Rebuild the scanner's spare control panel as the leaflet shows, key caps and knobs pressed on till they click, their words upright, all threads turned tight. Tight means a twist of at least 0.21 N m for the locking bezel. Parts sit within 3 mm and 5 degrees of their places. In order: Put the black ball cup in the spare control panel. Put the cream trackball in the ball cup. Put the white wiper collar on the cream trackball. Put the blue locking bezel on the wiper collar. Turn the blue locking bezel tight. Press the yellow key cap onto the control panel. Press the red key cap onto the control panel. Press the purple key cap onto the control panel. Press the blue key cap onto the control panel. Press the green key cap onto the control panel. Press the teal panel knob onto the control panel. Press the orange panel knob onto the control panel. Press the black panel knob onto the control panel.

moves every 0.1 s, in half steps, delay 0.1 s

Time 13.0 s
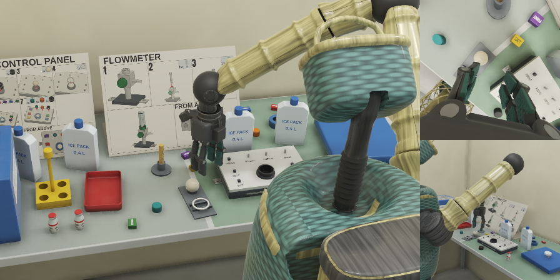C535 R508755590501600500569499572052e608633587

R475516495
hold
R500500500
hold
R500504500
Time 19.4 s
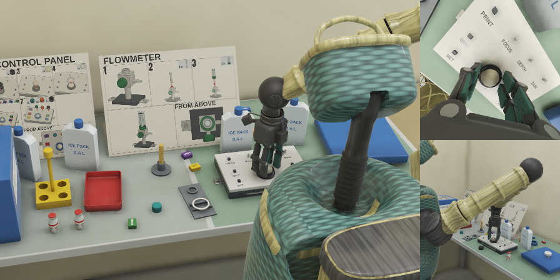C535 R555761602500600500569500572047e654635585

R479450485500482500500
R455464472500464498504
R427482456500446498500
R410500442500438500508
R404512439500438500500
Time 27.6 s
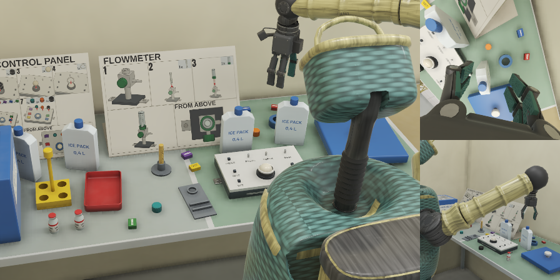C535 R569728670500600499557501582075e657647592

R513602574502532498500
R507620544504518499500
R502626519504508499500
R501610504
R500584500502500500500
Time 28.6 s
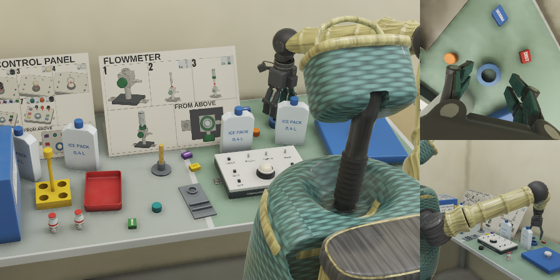C535 R572764681500600500569500572075e651663601

R506530493
R506540493
R501538496
R500530498
R500518498
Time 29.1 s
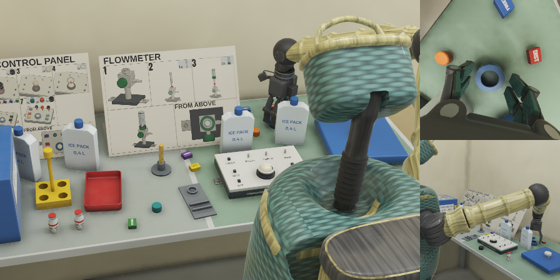C535 R573773680500600500569500572075e652667603

R500508498
hold
hold
R498500500500500500474
hold
hold
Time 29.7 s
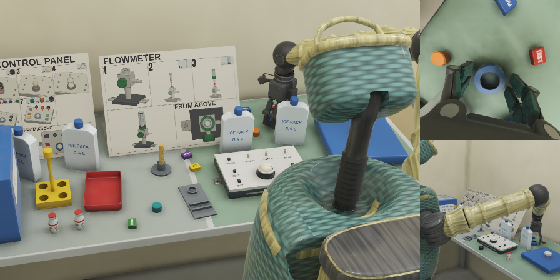C535 R573775680500600500569500572065e651667603

hold
hold
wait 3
R500474500
R500444500
R500408498
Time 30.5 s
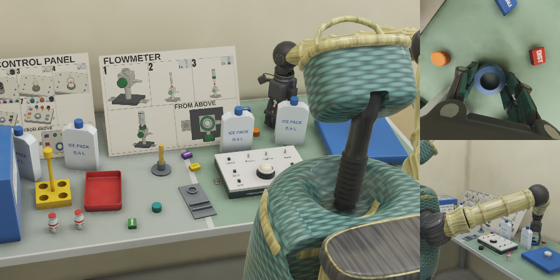C535 R573771680500600500569500572057e652665602

R499390496
R497378495500496498500e503444474
R496374489498488498500e504444472
R493376474498466500500e514452472
R491392455500442500500
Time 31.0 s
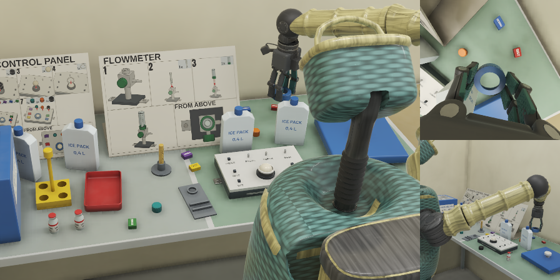C535 R572741678500600500564500577057e656652595

R490422443500422498500
R485448436498410498500
R481472426498406498500
R480486418498404500500
R482498410498404500500
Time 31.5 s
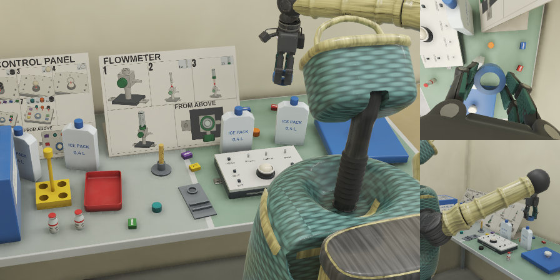C535 R569725662500600501493499600057e665649590

R480510408498404500500
R477524405498404500500
R477532403498404500500
R477538403498404500500
R477544403498404500500
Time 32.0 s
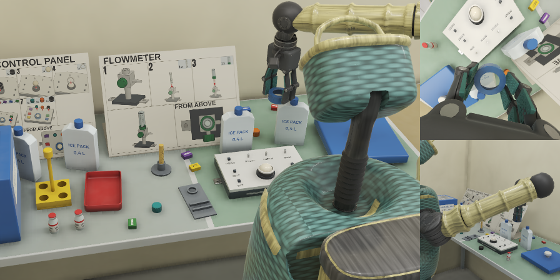C535 R563729637500600501418500557057e672653589

R479552408500404500500
R480554412500406500500
R482556419498406500500
R483556425498404500500
R484558431498408500500
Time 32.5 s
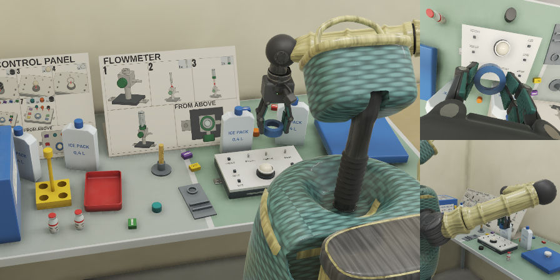C535 R558742614500600500404500472057e674661593

R486560440500418500500
R491556457500440500500
R493546474500462500500
R497526487500482500500
hold
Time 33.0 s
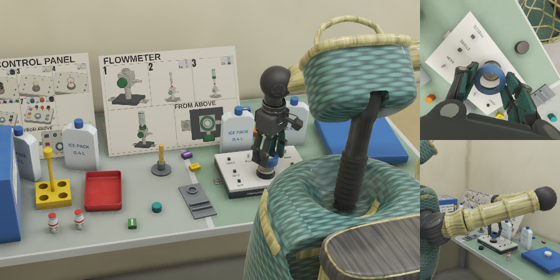C535 R555757602500600500435500424057e671668596

hold
hold
R500510502498500500500
R500520500
R498524500
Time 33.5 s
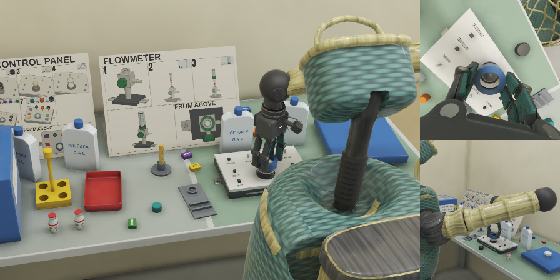C535 R555758601500600500435500424057e671669597

R498522500
R500518500
R500514500
R500508500
R500504500
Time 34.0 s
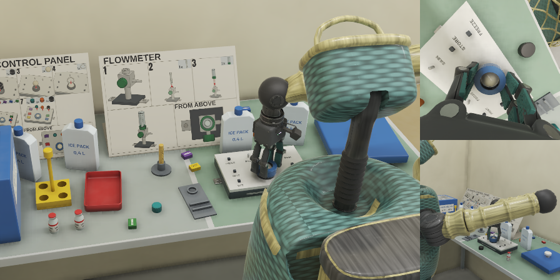C535 R555763601500600500435500424057e670671598

R498502500
hold
hold
R498502500500526500500
R498502500500556500500
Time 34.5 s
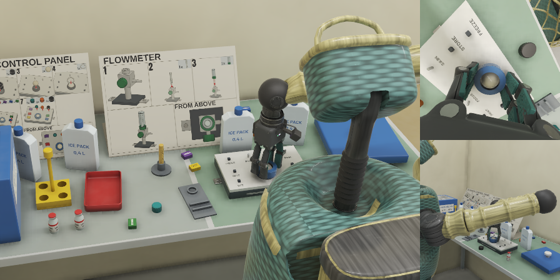C535 R555764601501600500430500428057e670670598

R498502500500580500500
R498502500500596500500
R498502500500604500500e495486497
R498502500500606500500
R498502500500608500500
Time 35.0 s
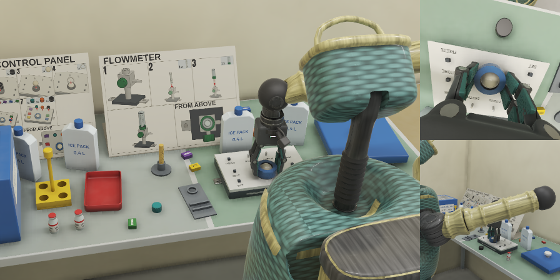C535 R555764601500600499400501507057e668666597

R500502500500606500500
R500502500500606500500
R500502500500606500500e491480494
R500502500500606500500
R498502500500604498500
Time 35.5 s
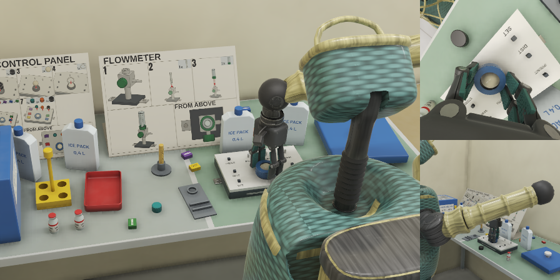C535 R555764601500600499451501587057e666659595

R498502500500606498500
R500502500500606500500e489478494
R500502498500606500500
R500502498500608498500
R498502498500608498500
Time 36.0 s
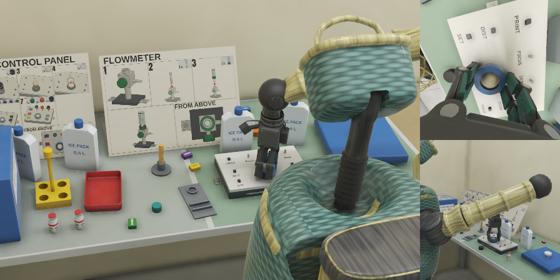C535 R555764602500600499545500589057e662652593

R498502498500606500500
R498502498500604500500
R498502498500604498500e478470489
R498502498500606498500
R498502498500606498500
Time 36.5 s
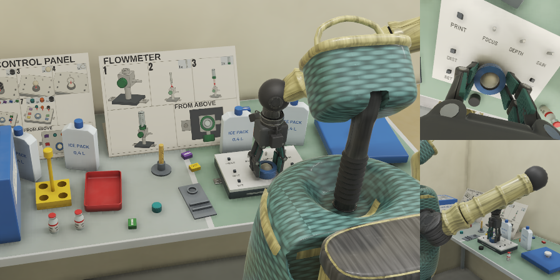C535 R555764602500600500599500511057e657643590

R498502498500604498500
R498502498500606498500
R496502497500606500500
R498502498500606500500
R498504498500606498500
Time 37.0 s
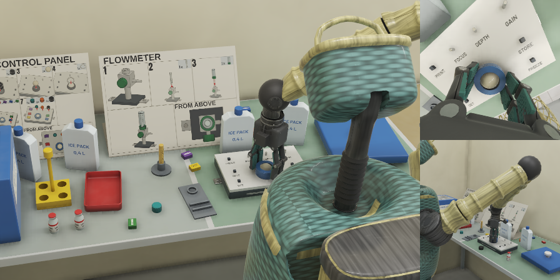C535 R555764602500600500565500424057e648632584

R496504497500602498500
R498504498498586500500e440450467
R498504498500568500500e422438455
R498504500500540498500e438456466
hold
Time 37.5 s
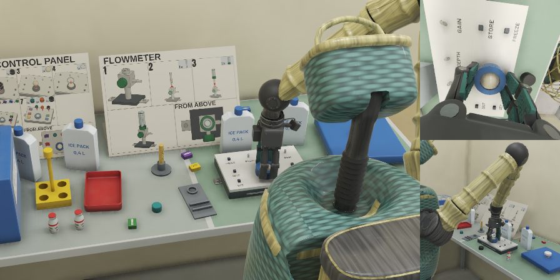C535 R556764602500600500500500400057e633618575

hold
hold
R500500500500500500500
hold
hold
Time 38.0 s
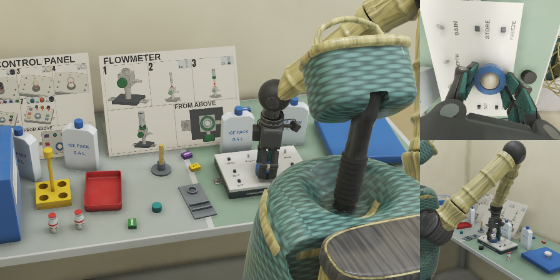C535 R556764602500600500499500400057e633618574

hold
R500500500500500500510
hold
hold
R498500500
R498500500500488500500e494500499
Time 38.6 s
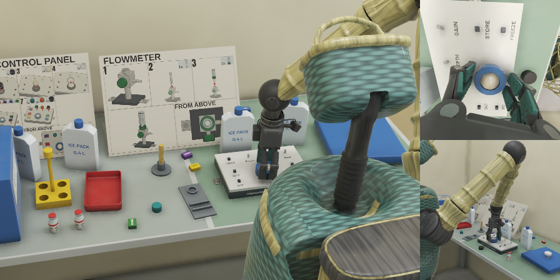C535 R556764602500600500499500400068e633618574

R496502499500462500500e494500501
R496502497498434500500
R498502498498410500500
R502500500500396500500
R502500500500390500500
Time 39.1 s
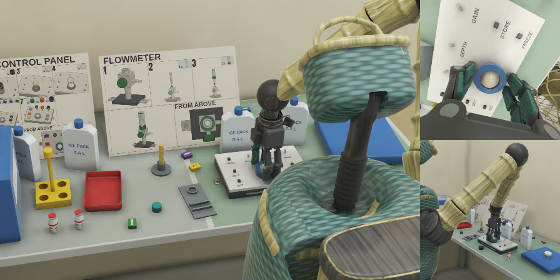C535 R555765601501600499551499414067e640624579

R498500500500388500500
R498500500500390502500
R500500500500390502500
R500500500500390500500
R498500500500390500500
